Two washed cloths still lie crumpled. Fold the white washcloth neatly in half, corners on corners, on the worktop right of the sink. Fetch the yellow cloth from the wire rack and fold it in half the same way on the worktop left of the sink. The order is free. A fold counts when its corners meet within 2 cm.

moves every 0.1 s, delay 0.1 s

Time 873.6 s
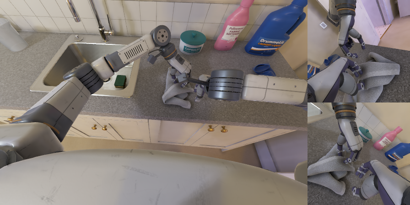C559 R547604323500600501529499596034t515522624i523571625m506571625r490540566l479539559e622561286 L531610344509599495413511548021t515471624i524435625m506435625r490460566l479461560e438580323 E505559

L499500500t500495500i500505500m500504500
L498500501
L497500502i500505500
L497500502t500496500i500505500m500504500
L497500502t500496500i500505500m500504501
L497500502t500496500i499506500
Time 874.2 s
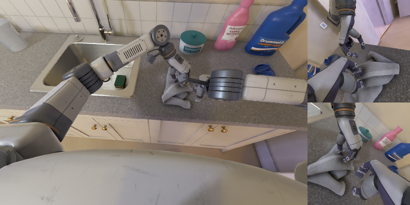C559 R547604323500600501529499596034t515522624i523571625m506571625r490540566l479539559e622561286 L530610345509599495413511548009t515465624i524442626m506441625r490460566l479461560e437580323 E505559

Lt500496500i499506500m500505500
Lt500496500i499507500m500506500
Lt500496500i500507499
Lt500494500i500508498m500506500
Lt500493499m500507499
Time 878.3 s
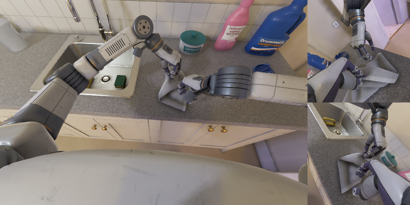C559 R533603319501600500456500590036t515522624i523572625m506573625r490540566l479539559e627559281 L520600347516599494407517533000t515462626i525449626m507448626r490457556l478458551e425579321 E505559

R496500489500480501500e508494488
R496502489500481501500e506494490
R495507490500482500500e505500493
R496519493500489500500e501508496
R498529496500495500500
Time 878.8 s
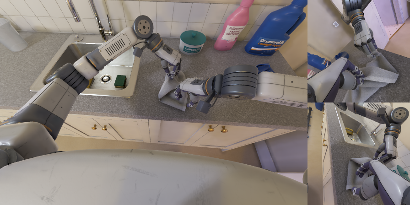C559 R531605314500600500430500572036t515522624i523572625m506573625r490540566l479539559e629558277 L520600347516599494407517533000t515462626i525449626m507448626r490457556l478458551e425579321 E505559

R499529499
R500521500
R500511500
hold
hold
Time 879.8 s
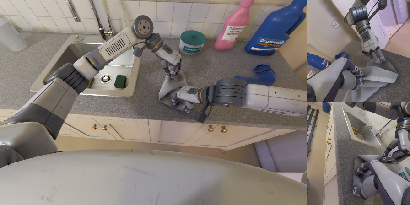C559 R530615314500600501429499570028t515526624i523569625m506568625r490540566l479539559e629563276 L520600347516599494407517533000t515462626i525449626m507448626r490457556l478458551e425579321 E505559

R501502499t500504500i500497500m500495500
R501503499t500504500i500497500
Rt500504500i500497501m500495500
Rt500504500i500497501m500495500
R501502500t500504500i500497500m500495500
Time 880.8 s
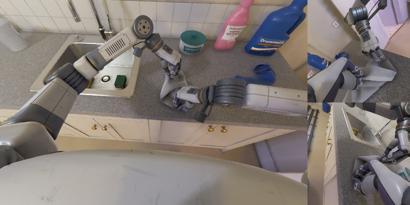C559 R530615314499600501429499570008t514535625i524560626m506557626r490540566l479539559e629563276 L520600347516599494407517533000t515462626i525449626m507448626r490457556l478458551e425579321 E505559

Rt501507499i500494500m500493499
Rt501507499i499494499m500497498
R501503499t501505498i499493499m500498498
R501502499t501510498i499496499m500495498
Rt502515496i498494498m499491497r500500498l500501499
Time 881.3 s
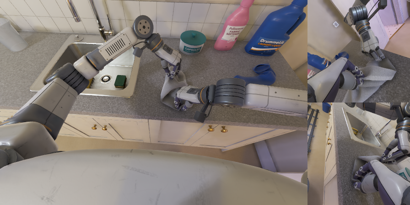C559 R530615314500600501429499570005t514536626i524556626m507555627r490540566l479539559e629563276 L520600347516599494407517533000t515462626i525449626m507448626r490457556l478458551e425579321 E505559

Rt502520493i498493496m499489495r500500497l501500497
Rt502521493i498491497m499489495
R501503500r500500497l501500497
Rr500500497
Rl500500498
Rr500500497l500500498
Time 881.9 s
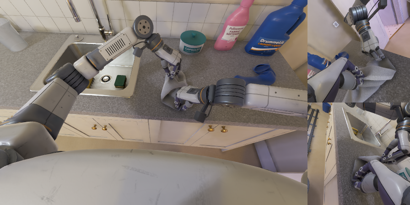C559 R530615314500600501429499570003t514537626i524555626m507555627r491540561l479539555e629563276 L520600347516599494407517533000t515462626i525449626m507448626r490457556l478458551e425579321 E505559

R501500499m499489495l500500498
R502485499r500501497l500501498 L500499500
R503468500l500501498 L499496498500499500500
R505461502500501500500 L498490495500495500500
R507466503t502521493r499501499l500501499 L496485493500489500500
R509472503500502500500r499501499 L495480492499484500500e479491497
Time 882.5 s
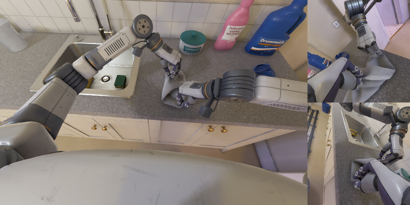C559 R532604314500600501429499571003t514537626i524555626m507555627r491541557l479540552e630556275 L520597346516599495406517530000t515462626i525449626m507448626r490457556l478458551e422579320 E505559

R511474504501503501500l500501499 L494478490499482500500
R513473504501504501500r500501499 L494476489499481501500
R514472503501504501500 L494475488499480501500
R514471501501503500500r500502499 L494472488500480501500
R514471500501503500500 L493473488500480501500
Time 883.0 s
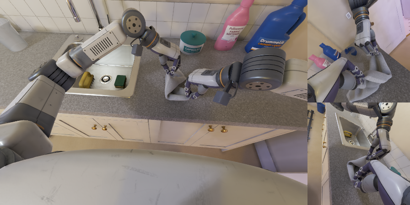C559 R538591315499600502433497574003t514537626i524555626m507555627r490542556l478541551e634550269 L517586341516599499401516499000t514462626i525449626m507448626r490457556l478458551e413572319 E505559

R514471498501503501500 L493473488499480501500
R514471497501504501500 L493474488499480501500
R513471497501504501500e505487485 L494473488499480501500
R513471498 L494473488499480501500
R514470500500503501500 L493473488499480501500
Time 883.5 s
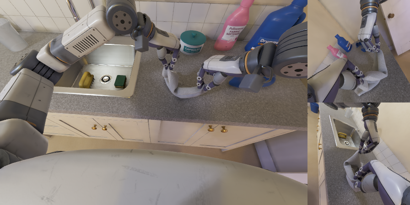C559 R544576315497600504438495578003t514537626i524555626m507555627r490543556l478541551e636545262 L514573335514599503407515467000t514462626i525449626m507448626r490457556l478458551e410563320 E505559

R514470501500503501500 L493472488499480501500
R514471501501504501500 L494473488499480501500
R514471501501504500500 L494473488499480501500
R514471501501504500500 L494473488500480501500
R514471501501503500500 L494473488500480501500
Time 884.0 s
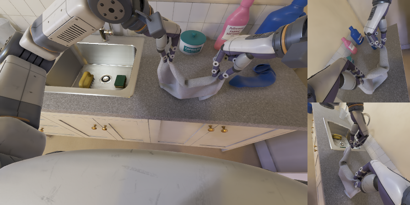C559 R551562315497600505442494581003t514537626i524555626m507555627r490543556l478541551e638541257 L510560330512599507423513437000t514462626i525450626m507448626r490457556l478458551e412550323 E505559

R513471501501503501500 L494473488499481502500
R514471501501503501500 L494473488499480502500e514462503
R514471501501503501500 L494473488499480501500e511454498
R514471501501504501500 L494473488500480501500e508449494
R514470501501504501500 L493472488499480501500e507448490
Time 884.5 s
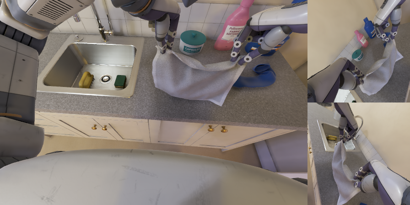C559 R558548315495600508447491584003t513537626i524555626m507555627r490543556l478541551e638538255 L507547324507599509448512416000t514462626i525450626m507448626r490457556l478458551e418531323 E505559

R512473500500503500500 L494475488499482501500e508452488
R509482501 L496483492499488501500e505468491
R504492501500501500500 L498492497500494501500
hold
L500501501
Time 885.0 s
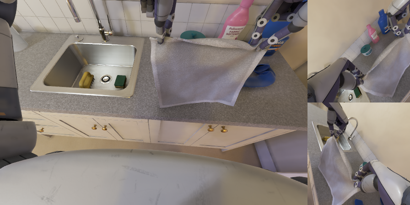C559 R562539316495600508450490586003t513537626i524555626m507555627r490543556l478541551e637537256 L505538320504599510467510406000t514461626i525450626m507448626r490457556l478458551e420518320 E505559

hold
hold
hold
hold
hold
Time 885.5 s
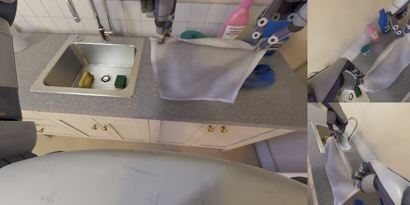C559 R562539316495600508450490586003t513537626i524555626m507555627r490543556l478541551e638537256 L505539320504599510467510406000t514461626i525450626m507448626r490457556l478458551e420518320 E505559

hold
hold
hold
hold
hold
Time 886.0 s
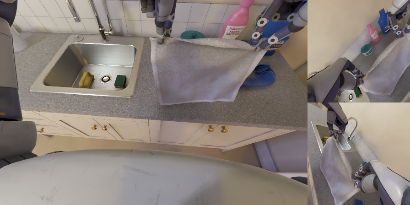C559 R562539316495600508450490586003t513537626i524555626m507555627r490543556l478541551e638537256 L505539320504599510467510406000t514461626i525450626m507448626r490457556l478458551e420518320 E505559

hold
hold
hold
hold
hold
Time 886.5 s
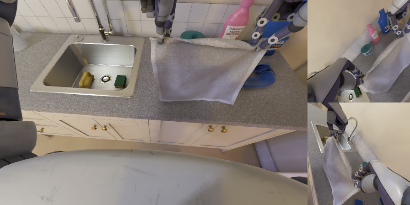C559 R562539316495600508450490586003t513537626i524555626m507555627r490543556l478541551e638537256 L505539320504599510467510406000t514461626i525450626m507448626r490457556l478458551e420518320 E505559

hold
hold
hold
hold
hold
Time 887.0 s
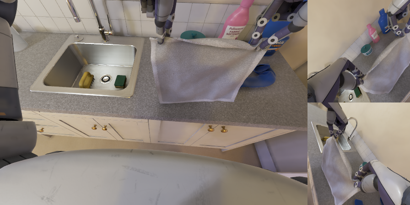C559 R562539316495600508450490586003t513537626i524555626m507555627r490543556l478541551e638537256 L505539320504599510467510406000t514461626i525450626m507448626r490457556l478458551e420518320 E505559

hold
hold
hold
hold
hold
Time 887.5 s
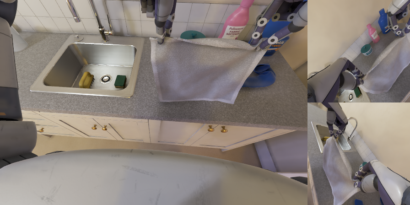C559 R562539316495600508450490586003t513537626i524555626m507555627r490543556l478541551e638537256 L505539320504599510467510406000t514461626i525450626m507448626r490457556l478458551e420518320 E505559

hold
hold
hold
hold
hold
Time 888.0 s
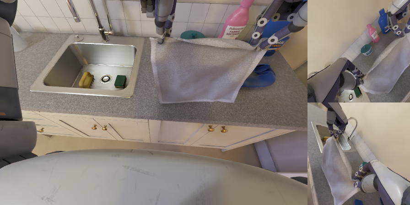C559 R562539316495600508450490586003t513537626i524555626m507555627r490543556l478541551e638537256 L505539320504599510467510406000t514461626i525450626m507448626r490457556l478458551e420518320 E505559

hold
hold
hold
hold
hold
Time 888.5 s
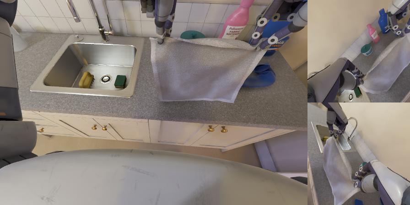C559 R562539316495600508450490586003t513537626i524555626m507555627r490543556l478541551e638537256 L505539320504599510467510406000t514461626i525450626m507448626r490457556l478458551e420518320 E505559

hold
hold
hold
hold
hold
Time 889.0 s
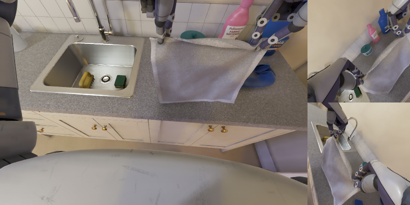C559 R562539316495600508450490586003t513537626i524555626m507555627r490543556l478541551e638537256 L505539320504599510467510406000t514461626i525450626m507448626r490457556l478458551e420518320 E505559

R503514507 L498514508e489501497
R506527516 L497527517e483507497
R508534524500500500500 L496535526e482517500
R507530529 L498532531500501500500
R506523536501500500500 L500523538
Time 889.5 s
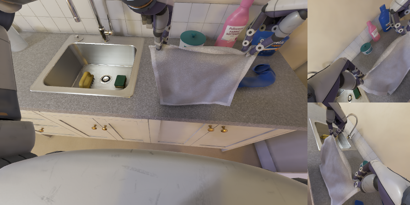C559 R564550323495600508450490586002t513538626i524555626m507555627r490543556l478541551e638541254 L504550329504599510466510406000t514461626i525450626m507448626r490457556l478458551e415523320 E505559

R505515543 L502515543
R505513546e493502524 L502513546
R505516546e492502524 L503517546
R504523543e493503520 L503523543
R503527539 L503527540e503526506
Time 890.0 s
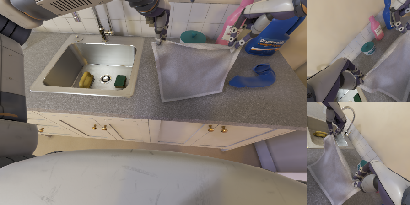C559 R566558344495599509450490586002t513538625i524555626m507555627r490543556l478541551e635542264 L506558349503600509466510407000t514461626i525450626m507448626r490457556l478458551e414532322 E505559

R504531537 L503531537e501525505
R504533536 L503534536501500499500
R504536536502500500500 L502536536502500499500
R503538536503500501500 L502539536503499499500
R503540535503500501500 L502540536503499499500
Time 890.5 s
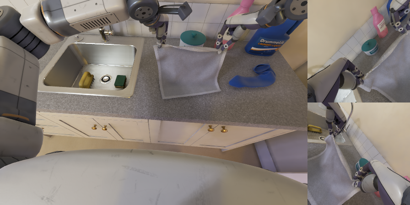C559 R568575362494599510450488586002t513538625i524555626m507555627r490543556l478541551e632548273 L507575367504599511466512407000t514461626i525450626m507448626r490457556l478458551e415544324 E505559

R504541535503500501500 L503541536503500499500
R504541535503500501500 L503541536503500499500
R503540532503501501500 L502540532503500499500e505520501
R502536516502501501500 L500537516
R500531496 L499532496
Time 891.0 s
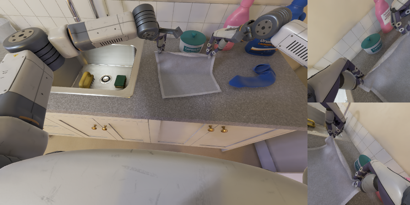C559 R569594376492599514450484585002t513538625i524555626m507555627r490543556l478541551e628556279 L508594381505599514466515407000t514461626i525450626m507448626r490457556l478458551e418554324 E505559

R499522474500500500500 L498523473500500500500
R497514460499500499500e514497475 L497514460499500500500
R496509456498500498500e515496472 L496509456498500501500
R496509458497500498500e513496474 L496509458497500501500
R497510462497500499500 L496510463497500501500
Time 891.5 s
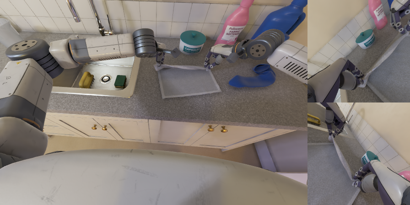C559 R568602360494599512450487586002t513538625i524555626m507555627r490543556l478541551e633557269 L507602365505599513466514407000t514461626i525450626m507448626r490457556l478458551e413559323 E505559

R498510464497500499500 L497510465497500501500
R498509465497500499500 L497509466497500502500e496504498
R497508467497500498500 L497508467497500501500e498503498
R498506478 L498506478e499501499
L499503491
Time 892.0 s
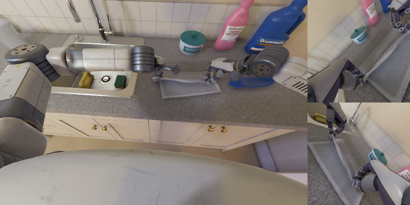C559 R566606344496600508450491586002t513538625i524555626m507555627r490543556l478541551e637556259 L506606349504600509466510406000t514461626i525450626m507448626r490457556l478458551e411562322 E505559

L500501500499500501500
L500500501
hold
hold
R505500498504500502500 L504501492506498498500
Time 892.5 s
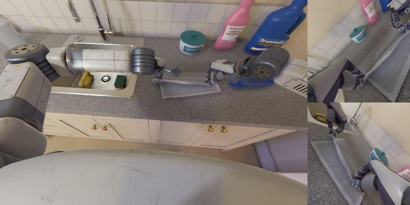C559 R566606344496600508450491586002t513538625i524555626m507555627r490543556l478541551e637556259 L506606349503600508466509406000t514461626i525450626m507448626r490457556l478458551e412561322 E505559

R511501498508500505500 L509503485511497497500
R515502496510499506500 L513505478514496496500
R516502496510499507500 L514504478514495496500
R515502496510499507500 L514505477514495496500
R514502497511500507500 L514504479514496496500
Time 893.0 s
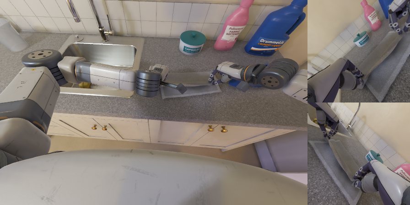C559 R572606343486597522451474583001t513539625i524555626m507555627r490543556l478541551e640555248 L511608341508595529474530408000t514461625i525450626m507448626r490457556l478458551e419568323 E505559

R514503497511499506500 L514505479515496496500e529515504
R513503497510499506500 L513504480514496496500
R510502498506500504500 L509503485509497497500
R504501499503500502500i498491496
Rm498488494
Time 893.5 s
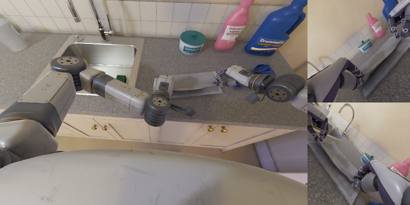C559 R577607342479591535453460578001t513539625i524555626m507555627r490543556l478541551e640553240 L516609334511588546481547414000t514461625i525450626m507448626r490457556l478458551e429574324 E505559

Lt503481493
hold
Rm500488494
Ri497492497 Lm498508495
Rt503510496i498498499m500495496r500499502l500499501 Lt502489496i498503499m499502497r500501502l500501501
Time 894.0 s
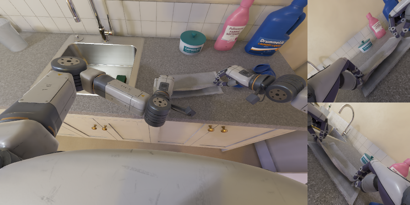C559 R577607342479591535453459578001t513539625i525555626m507555627r490543556l478541551e641553240 L516609334511588546480547414000t514461625i525450626m507448626r490457556l478458551e429574324 E505559

Rt502495499i499508500m500507498r500498505l501499503 Lt502505499i501487502m500490499r500501504l501502505
Rt502485499i500515500m499515498r500496507l501498507 Lt502515499i501481500m500482499r500503507l500501506
Rt502482500i500515500m500516499r500498507l500499505 Lt501518500i500481500m500482500r500502508l501502507
Rr500499505l500499503 Lt500514500i499486499r500501505
Rt500494500m500504500r500501503l500500502 Lt500506500i499495499m500496500r500500502
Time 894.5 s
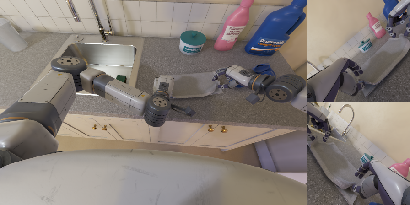C559 R577607342479591535453459578033t515523625i524571626m506571625r490540564l478539557e641553240 L516609334511588546480547414033t515477625i525429626m506429625r490460565l479461559e429574324 E505559

Rt500499500i500501500r500500502 Lt500501500i499499499r500500501l500500501
Rm500499500l500500502 Lr500500501
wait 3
R502488490t500499500m500501500 L497488490t500501500i500499500m500499500
R503477481 L492477481
R500472475499499499500 L486472477499503501500e494487503
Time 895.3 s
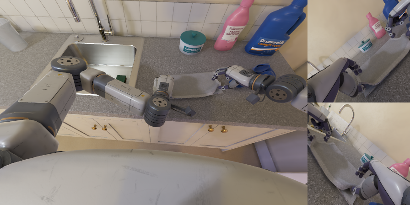C559 R577605340479591535453459578035t515522625i524572626m506572625r490540566l478539559e641551235 L515607332511588545480547414035t515478625i524428625m506428625r490460566l479461560e430573323 E505559

R494477476497497498500 L481477482497507503500
R487482480495494496500 L478482493495512505500
R482486484494492494500 L477485502493515507500
R479488485493491493500 L477486509492517508500
R479488483493491493500 L476486511491518508500
